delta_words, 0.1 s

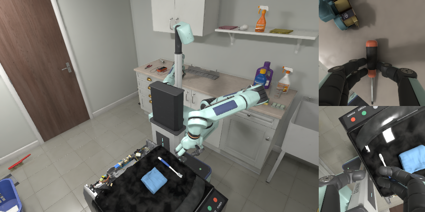R 114 778 681, -11 99 11, -95 -8 -29, 31, tips 0 -28 159, 15 26 160, -15 25 160. L 216 943 2148, -1 100 10, 100 0 9, 23, tips 0 23 177, 15 -22 177, -15 -22 178. Camera 1869, -3 54 84, 100 6 0

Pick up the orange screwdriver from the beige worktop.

R right 0 close 1t500500500i500500500m500500500 L down 1 tipaway 0 open 1t500501500i500499500m500499500
